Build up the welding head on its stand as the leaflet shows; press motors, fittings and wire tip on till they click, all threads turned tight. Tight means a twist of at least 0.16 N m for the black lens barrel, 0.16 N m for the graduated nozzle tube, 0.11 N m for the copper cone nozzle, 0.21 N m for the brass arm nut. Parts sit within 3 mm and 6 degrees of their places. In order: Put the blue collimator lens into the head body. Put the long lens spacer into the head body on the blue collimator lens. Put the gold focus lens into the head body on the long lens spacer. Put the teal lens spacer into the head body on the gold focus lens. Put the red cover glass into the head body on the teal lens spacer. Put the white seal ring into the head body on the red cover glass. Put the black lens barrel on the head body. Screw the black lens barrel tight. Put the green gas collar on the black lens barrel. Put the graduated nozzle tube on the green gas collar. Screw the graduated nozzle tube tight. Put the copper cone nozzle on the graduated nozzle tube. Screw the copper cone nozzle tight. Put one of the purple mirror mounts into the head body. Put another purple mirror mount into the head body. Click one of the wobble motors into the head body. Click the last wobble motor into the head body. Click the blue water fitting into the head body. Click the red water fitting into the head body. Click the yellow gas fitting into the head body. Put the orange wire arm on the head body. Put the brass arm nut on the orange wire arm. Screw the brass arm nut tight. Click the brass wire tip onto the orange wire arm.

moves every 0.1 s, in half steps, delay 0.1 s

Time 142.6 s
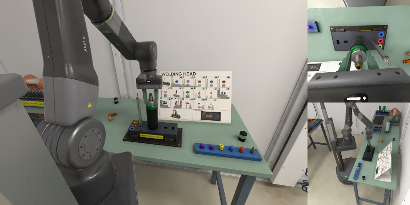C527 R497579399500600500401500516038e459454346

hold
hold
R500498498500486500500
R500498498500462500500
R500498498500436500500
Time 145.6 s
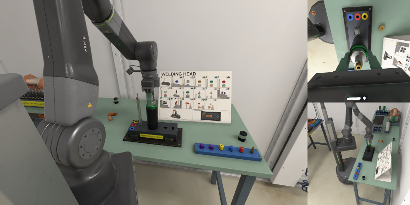C527 R496579399500600500517500599047e460454346

R500500498
hold
hold
hold
R498500500500514500500
R498500500500536500500
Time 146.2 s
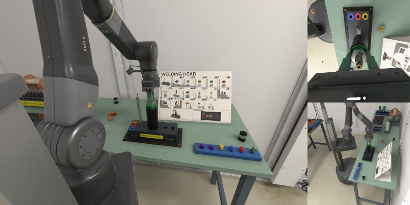C527 R496579399500600500516500599038e460454346

R498500500500564500500
R498500500500594500500
R498500500500610500500
R498500500500612500500
R498500500500614500500
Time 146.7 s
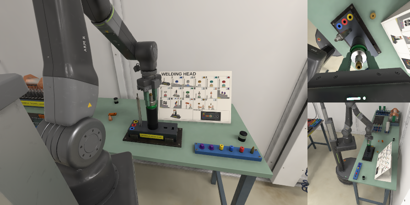C527 R496579399500600500575500566038e460454346

R498500500500614500500
R498500500500614500500
R498500500500614500500
R498500500500614502500
R498500500500614502500
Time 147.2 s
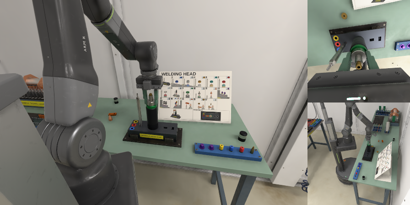C527 R497579399500600500593500464038e459454346

R498500500500614500500
R498500500500614502500
R498500500500614502500
R498500500500614500500
R498500500500614500500
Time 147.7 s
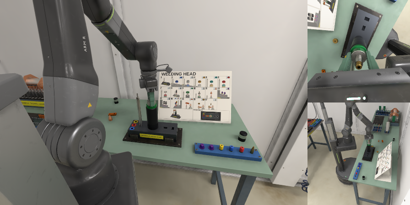C527 R497579399500600500511500401038e460454346

R498500500502614500500
R498500500502606500500
R498500500500592500500
R498500500500576500500
R498500500502564500500
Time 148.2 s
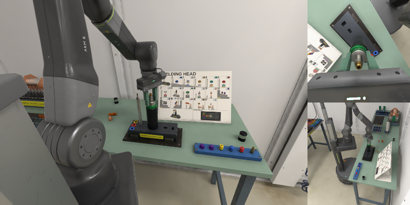C527 R497579399500600500422500437039e460454346

R500500498500554500500
R500500498500542500500
R500500498500528500500
hold
hold
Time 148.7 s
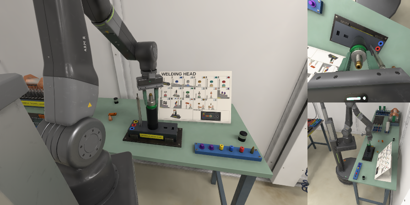C527 R496580399500600500403500477039e460454346

R498500500500516500500
R498500500500530500500
R498500498500522500500
hold
hold
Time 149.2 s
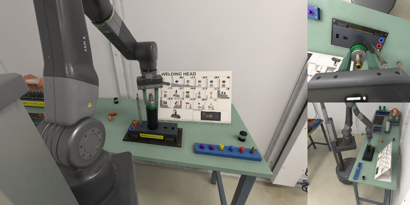C527 R496580399500600500400500490039e460454346

R500500498500504500511
hold
hold
hold
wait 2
R498496498
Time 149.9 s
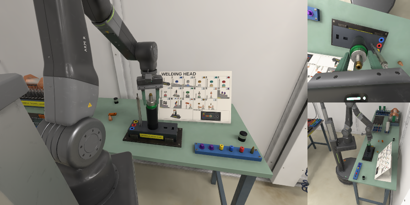C527 R497580399500600500400500492050e460454346

R498484498
R498468498
R500454498
R500446500
R498442500500498500500
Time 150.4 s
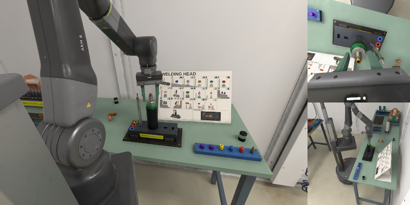C527 R496573399500600500400500492050e458453342

R492442502500494500489
R478452512500474500500
R464468523500452500500
R453486529500442500500
R449498532500438500500
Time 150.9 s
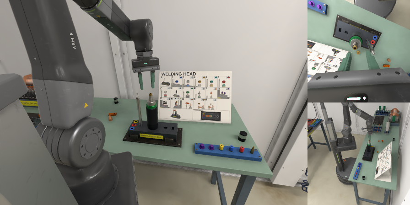C527 R491560403500600500406500467039e454451334

R449508532500434500500
R449516532500434500500
R449520530500436502500
R448524528500436502500
R450530528500436500500
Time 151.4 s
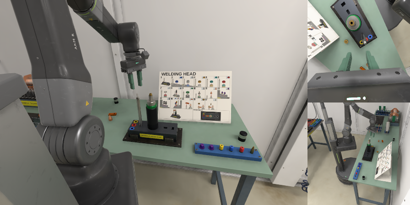C527 R478563411500600500438500422039e452452339

R450536528500436500500
R450540528500436502500
R452542525500434502500
R452544525500434500500
R452544525502436500500
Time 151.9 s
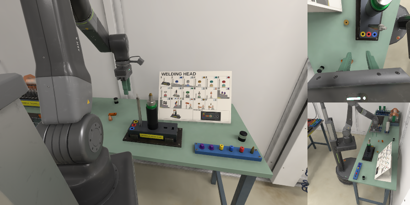C527 R465573419500600500496500400039e449455350

R454542523502440502500
R455540521500442502500
R454540523500438500500
R452540524500436500500
R452542524500436500500
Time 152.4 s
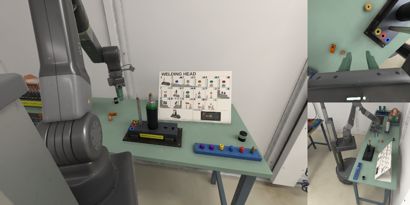C527 R452585427500600500554500416039e444460363

R451544522500436502500
R451544522500436502500
R452542524502436500500
R452544524502434500500
R451546522500436502500
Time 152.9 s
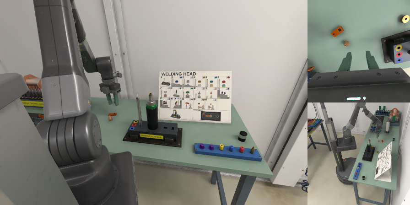C527 R439597434500600500593500463039e436467375

R455548521500440502500
R463546517500448500500
R478536510500468500500
R489524504500486500500
R498512500
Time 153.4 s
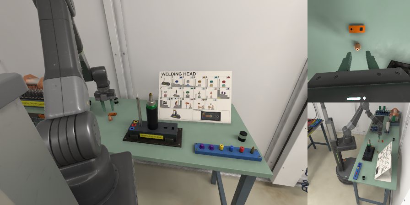C527 R428610440500600499599500512039e428476386

hold
R502498498502500502500
R500498498
R500498498500500500500
hold
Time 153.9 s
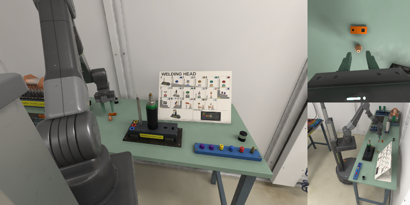C527 R427612440500600500599500514039e427477387

R502502498
R502512498
R499524496
R499536496
R500544498
